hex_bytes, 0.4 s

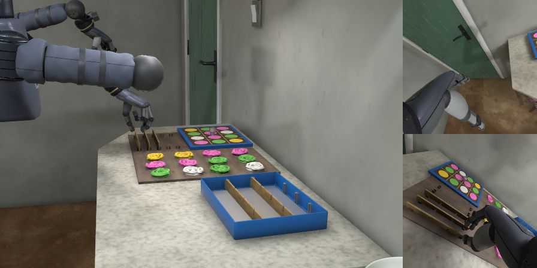R -208 353 1509, 0 100 1, 98 0 18, 18, tips 15 30 124, 24 63 126, 6 63 125, -10 41 66, -21 39 60. L -390 171 1907, 0 100 0, -68 0 -73, 96, tips 15 12 123, 21 -106 124, 4 -106 125, -13 -107 122, -28 -104 102. Base. Camera 436, 0 24 97, 100 0 0

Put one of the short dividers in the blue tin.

7B3805882800800800CF8800800800800800800800800800800800800800800800800800800800800800000800800800800800800800800800800800800800800800800800800
